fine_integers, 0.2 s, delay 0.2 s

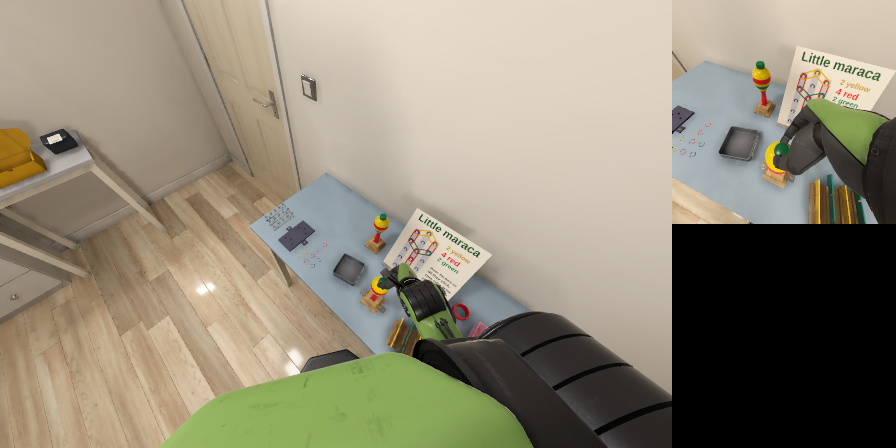R 330 -207 215, 21 41 -89, 61 -77 -21, 9, tips 15 30 124, 15 64 125, 7 44 64, -10 41 57. Base. Head -12 55. Camera 118 -16 863, 56 -12 -82, -21 -98 0
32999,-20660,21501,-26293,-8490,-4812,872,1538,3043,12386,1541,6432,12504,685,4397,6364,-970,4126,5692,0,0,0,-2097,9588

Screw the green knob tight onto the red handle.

33224,-20600,21489,-26315,-8472,-4785,0,1640,3638,12289,1533,5925,12405,682,4441,6303,-1021,4228,5599,0,-1,1,-2105,9588
